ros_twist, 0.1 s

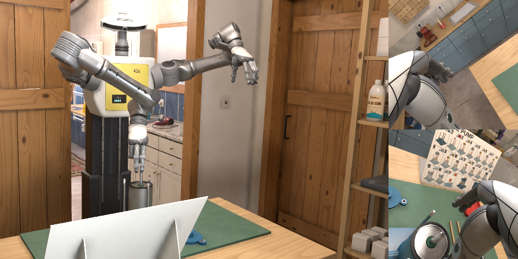R 552 -145 244, 1 0 -100, 85 -53 0, 104, tips 9 -10 133, 26 112 135, 7 112 135, -11 43 71. L 521 341 553, 0 0 -100, -100 0 0, 104, tips 9 10 133, 25 -112 135, 7 -113 135, -11 -113 131. Base. Camera 1878 -830 626, -81 56 -16, 56 83 4

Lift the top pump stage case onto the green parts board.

right_twist: {linear: {x: 0.000, y: 0.000, z: 0.000}, angular: {x: 0.00, y: 0.00, z: 0.00}}
right_gripper: {position: 0.103}
right_thumb: {thumb_x: 0.000, thumb_y: 0.000, thumb_z: 0.000}
right_index: {index_x: 0.000, index_y: 0.000, index_z: 0.000}
right_middle: {middle_x: 0.000, middle_y: 0.000, middle_z: 0.000}
right_ring: {ring_x: 0.000, ring_y: 0.000, ring_z: 0.000}
left_twist: {linear: {x: 0.000, y: 0.000, z: 0.000}, angular: {x: 0.00, y: 0.00, z: 0.00}}
left_gripper: {position: 0.104}
left_thumb: {thumb_x: 0.000, thumb_y: 0.000, thumb_z: 0.000}
left_index: {index_x: 0.000, index_y: 0.000, index_z: 0.000}
left_middle: {middle_x: 0.000, middle_y: 0.000, middle_z: 0.000}
left_ring: {ring_x: 0.000, ring_y: 0.000, ring_z: 0.000}
cmd_vel: {linear: {x: 0.000, y: 0.000}, angular: {z: 0.00}}
